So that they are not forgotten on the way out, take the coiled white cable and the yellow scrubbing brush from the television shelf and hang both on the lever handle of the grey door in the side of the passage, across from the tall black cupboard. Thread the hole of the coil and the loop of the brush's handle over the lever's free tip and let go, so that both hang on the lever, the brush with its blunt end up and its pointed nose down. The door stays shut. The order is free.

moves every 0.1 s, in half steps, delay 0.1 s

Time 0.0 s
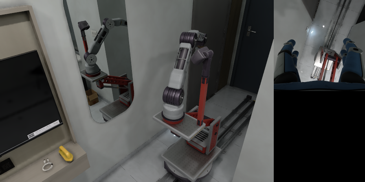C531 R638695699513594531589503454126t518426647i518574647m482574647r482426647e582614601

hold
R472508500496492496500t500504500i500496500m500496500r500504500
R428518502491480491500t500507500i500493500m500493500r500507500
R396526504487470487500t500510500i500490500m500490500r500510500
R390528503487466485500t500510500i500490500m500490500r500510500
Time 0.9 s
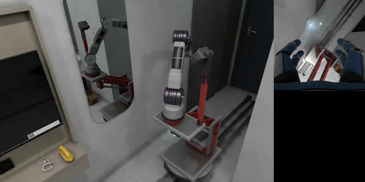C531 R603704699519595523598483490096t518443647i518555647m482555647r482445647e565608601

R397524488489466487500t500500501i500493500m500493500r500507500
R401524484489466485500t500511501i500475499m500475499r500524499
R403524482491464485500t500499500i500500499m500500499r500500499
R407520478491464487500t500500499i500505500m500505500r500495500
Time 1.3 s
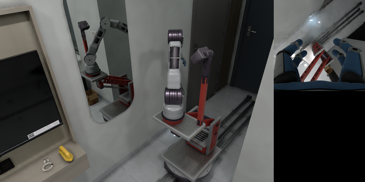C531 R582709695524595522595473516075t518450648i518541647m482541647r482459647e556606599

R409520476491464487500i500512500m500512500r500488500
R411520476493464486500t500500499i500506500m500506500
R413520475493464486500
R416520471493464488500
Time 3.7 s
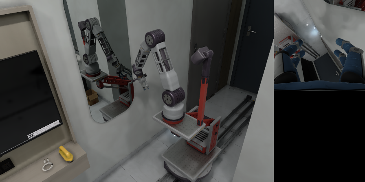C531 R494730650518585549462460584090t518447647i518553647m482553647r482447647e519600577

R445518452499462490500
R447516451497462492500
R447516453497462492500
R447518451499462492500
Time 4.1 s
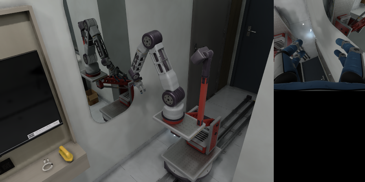C531 R482733640510585551438465570090t518447647i518553647m482553647r482447647e514600574

R447520451499462492500
R449518449499462492500
R449518449499460492500
R449520447500460492500
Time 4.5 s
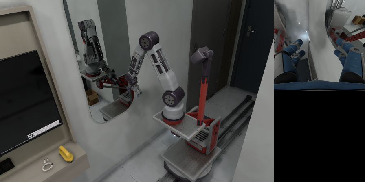C531 R471737629501585553419470550090t518447647i518553647m482553647r482447647e509601570

R447520449500462492500
R445520446500462492500
R445522446499462492500
R445524444499460492500
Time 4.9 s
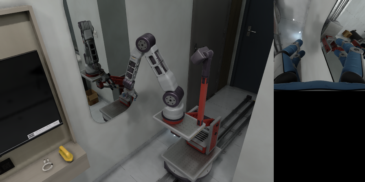C531 R460741618492585552407475526090t518447647i518553647m482553647r482447647e502603567

R445524444500460492500
R445524443500460492500
R441526442500462494500
R439526442502462494500
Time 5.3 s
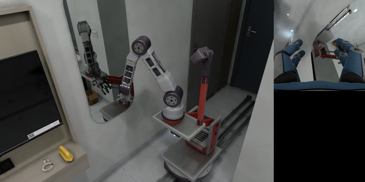C531 R448746606483585549402481499090t518447647i518553647m482553647r482447647e495606563

R436530440502460494500
R434532438502460494500
R432534438502460496500
R430538438502462496500
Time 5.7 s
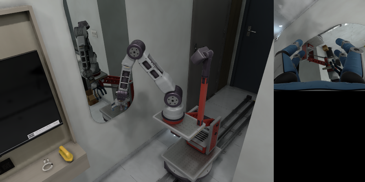C531 R434753593473585545406485471090t518447647i518553647m482553647r482447647e485612558

R447530453500470498500
R473514476
R494500496500496500500
hold
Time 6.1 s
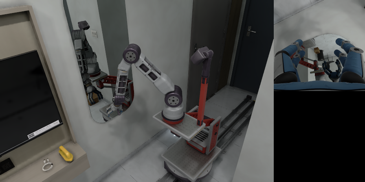C531 R427757586468585541410487458090t518447647i518553647m482553647r482447647e480615555

hold
hold
B503500501
B509500502
B519500504
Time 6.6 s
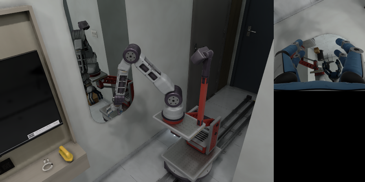C531 R427757586468585541410487458090t518447647i518553647m482553647r482447647e479615554

B530500507
B540500509
B548500511
B554499512
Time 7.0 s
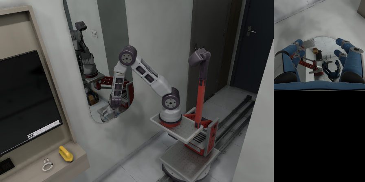C531 R417757574467585541411487456090t518447647i518553647m482553647r482447647e469615541

B560498514
B566498515
B570497516
B572496517
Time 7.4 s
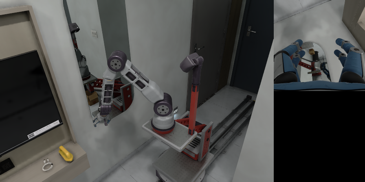C531 R399757550466585539413487453090t518447647i518553647m482553647r482447647e451615518

B572495517
B571494517
B569494516
B565494515
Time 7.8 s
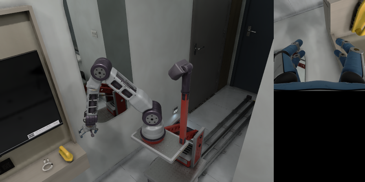C531 R377757522464585538415487448090t518447647i518553647m482553647r482447647e431615493

B561493514
B554493513
B547493511
B539494509
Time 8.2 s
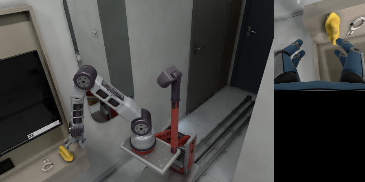C531 R360757498463585536417487445090t518447647i518553647m482553647r482447647e415615473

B530496507
B521497505
B510498502
hold
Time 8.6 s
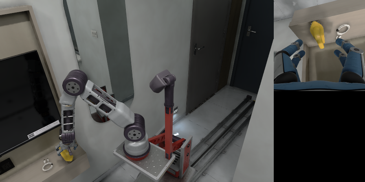C531 R351757488462585536418487444090t518447647i518553647m482553647r482447647e409615465

hold
hold
hold
R494500498500498500500t500502500
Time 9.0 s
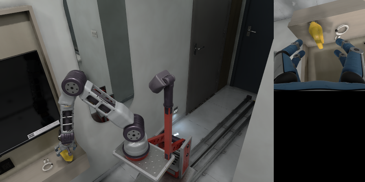C531 R351757488462585535418487444090t518447647i518553647m482553647r482447647e409615466

R461502490502488500500t500503500i500499500m500499500r500501500
R423504481506476502500t500502500i500498500m500498500r500502500
R405512476508470500500
R403518478508468500500r500501500
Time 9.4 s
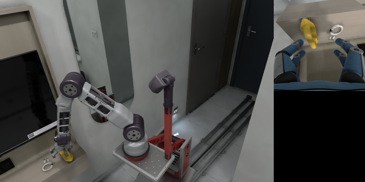C531 R338758484457584533427489433086t518449647i518552647m482552647r482449647e404619464

R407532482508468499500
R411542486508468499500
R419556489508470497500
R426566495510472497500
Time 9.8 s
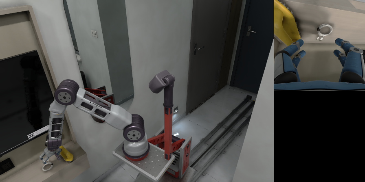C531 R320766481452583528444495418086t518449647i518551647m482551647r482449647e394631464

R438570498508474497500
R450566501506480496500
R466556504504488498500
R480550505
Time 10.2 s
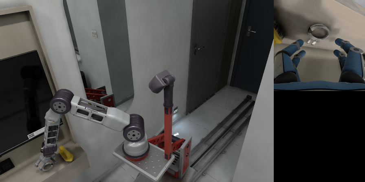C531 R309780481450583525456501410086t518449647i518551647m482551647r482449647e384644465

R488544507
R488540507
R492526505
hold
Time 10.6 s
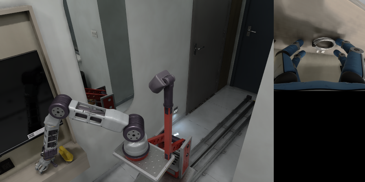C531 R307786482449583524457500410086t518449647i518551646m482551647r482449647e381651466

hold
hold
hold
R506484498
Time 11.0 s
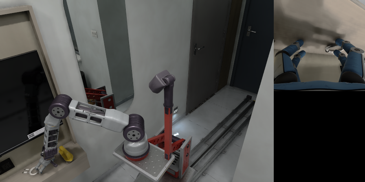C531 R307787482450583524457499410086t518449646i518551646m482551647r482449647e381651467

R510460495502502500500
R505448490502508502500
R491460485500516502500
R473476482500526502500
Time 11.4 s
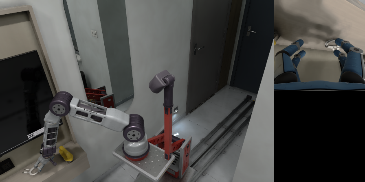C531 R307779480450583527452499412086t518449646i518551647m482551647r482449647e384645464

R459486481502534502500
R451490479500538500500
R447482475498540498500
R446476473496540494500
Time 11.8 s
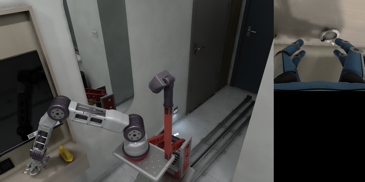C531 R298775476459582538431499428086t518449647i518551647m482551647r482449647e382650457

R450474469495534492500
R469482478494522494500
R489494489
hold
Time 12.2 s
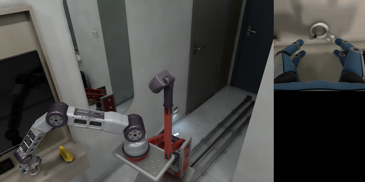C531 R291772472469585542420501440086t518449647i518551647m482551647r482449647e380655454

hold
R496526504498496500500
R490552507496492500500
R489560511498494498500
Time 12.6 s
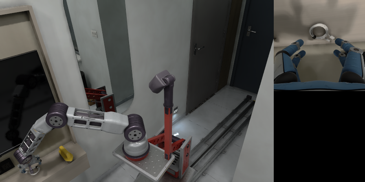C531 R290777472468586540421500438086t518449647i518551647m482551647r482449647e378658455

R491546509
R491542509
R493540510
R496526506
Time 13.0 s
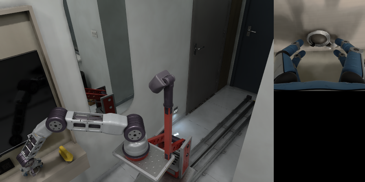C531 R288786474469586540422501437086t518449647i518551647m482551647r482449647e376666456

hold
hold
R500504502t500502500i500496500m500497500r500503500
R498502504t500506500i500493500m500494500r500506500
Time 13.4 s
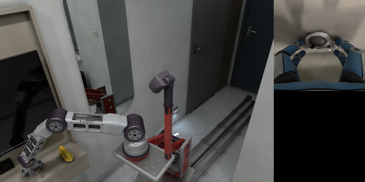C531 R288787474468586539422499437084t518450647i518550646m482551647r482449647e375667456

R498500504t500509500i500490500m500491500r500510500
Rt500510500i500487501m500489500r500511500
Ri500487501m500488500r500512500
Rt500500501i500493501m500488500r500512500
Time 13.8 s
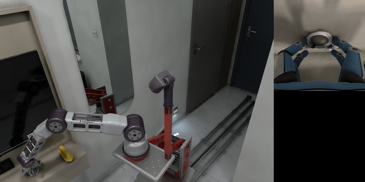C531 R288786475468586539422500437068t518459647i518543647m482539647r482461647e375667456

Rt500493500i500500499m500488500r500512500
Rt500499500m500493500r500507500
Rt500514498i500482497m500486496r500514496
Rt500529494i500464492m500472489r500528489
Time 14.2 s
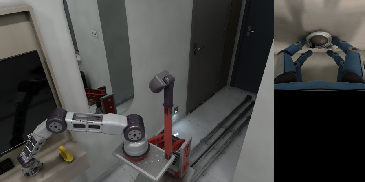C531 R288786475468586540422500437067t518458647i518541646m482527646r482474646e375667456

Rt500536490i500452484m500462481r500538481
R502496500t500533490m500473486r500527486
R510476493t500536489i500449481m500484492r500516492
R521450489m500484493r500515493
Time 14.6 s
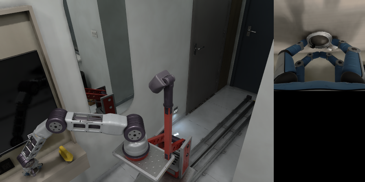C531 R289785475468586540422500437064t518461646i518540646m482505638r482495638e376665456

R536438496502496498500i500450482
R551442513502494494500
R570448532505494488500
R583454549507492484500
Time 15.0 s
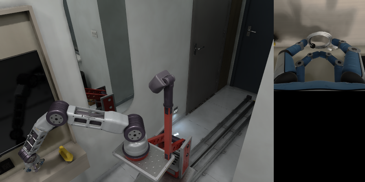C531 R299773477470586540424504435063t518461646i518540646m482505639r482494639e382650457

R591458558509490485500
R592460560507490484500
R592462560507490484500
R590464562507490484500
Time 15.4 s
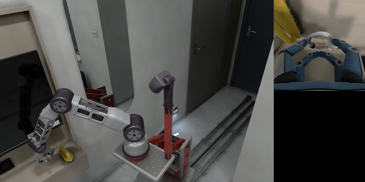C531 R318765489476587543431516430063t518461646i518540646m482505639r482494639e390635464

R590466564507490484500
R590466564507490484500
R590468564507490484500
R590470564507490484500
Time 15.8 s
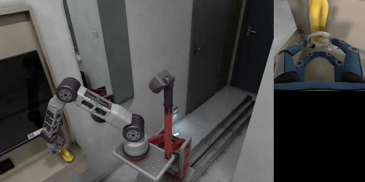C531 R337758503481587546439526426063t518461646i518540646m482505639r482494639e400624471

R592474566507490484500
R592474566507488484500
R590476566507488484500
R590476566507490484500
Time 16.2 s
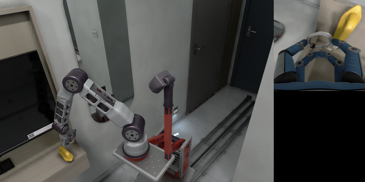C531 R356752517486586548448536422063t518461646i518540646m482505639r482494639e409616478

R590480568505490484500
R590480570505488484500
R590482570507488484500
R590482570507488484500
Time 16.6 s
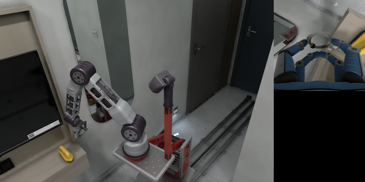C531 R374748531491586551459544420063t518461646i518540646m482505639r482494639e419610486

R588482572505488482500
R582484569505488484500
R553492543505492490500
hold
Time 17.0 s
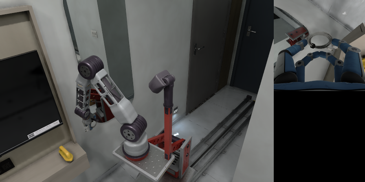C531 R390745544495584553471550418063t518461646i518540646m482505639r482494639e428606492

R500500500
hold
hold
B498500500
B495501500
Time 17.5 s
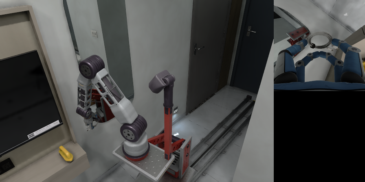C531 R390745544496584554471550419063t518461646i518540646m482505639r482494639e427606492

B491502499
B487502499
B483503499
B479504499
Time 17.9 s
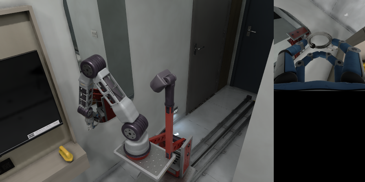C531 R393745547496584554471551419063t518461646i518540646m482505639r482494639e431606496

B476504498
B473504498
B469505498
B465506498
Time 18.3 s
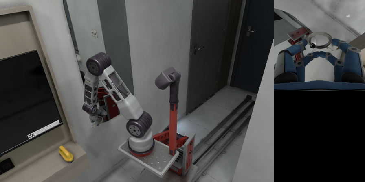C531 R401745555496584554470551419063t518461646i518540646m482505639r482494639e439606504

B462506497
B459506497
B456507497
B452508497
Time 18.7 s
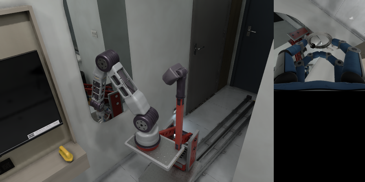C531 R414745567497584554470551419063t518461646i518540646m482505639r482494639e452606516

B449508496
B446508496
B444508496
B441508496
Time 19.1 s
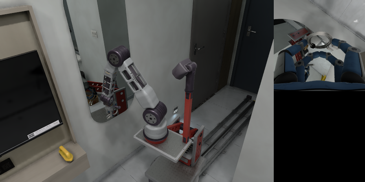C531 R430745583497584554469551420063t518461646i518540646m482505639r482494639e468606532

B439509496
B436509496
B434509496
B432509495
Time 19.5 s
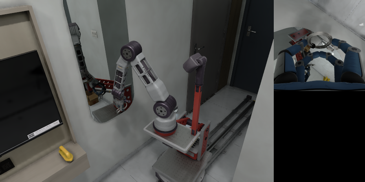C531 R450745601498584554468550420063t518461646i518540646m482505639r482494639e488606551

B430509495
B428509495
B426509495
B425509495
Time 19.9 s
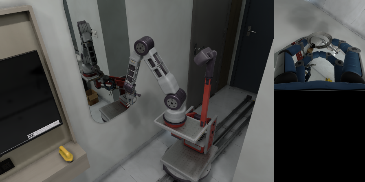C531 R472745623498584554467550420063t518461646i518540646m482505639r482494639e510606572

B424509494
B423508495
B422508495
B421508495
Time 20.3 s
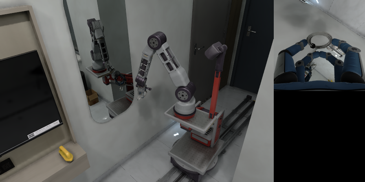C531 R497745646499584554465550421063t518461646i518540646m482505639r482494639e533606595

B420508494
B420508494
B420508494
B420507495
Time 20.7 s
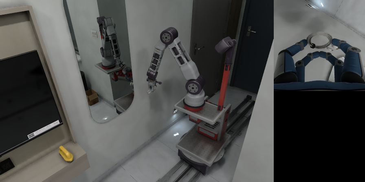C531 R522745670500584554464550421063t518461646i518540646m482505639r482494639e558606618

B420506495
B420506495
B421506494
B422506494
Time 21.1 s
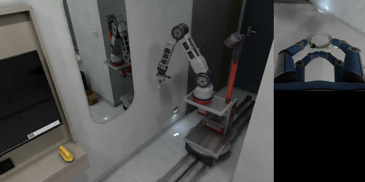C531 R548745694501584554463550422063t518461646i518540646m482505639r482494639e582606642

B423505495
B424505495
B425505495
B427504495
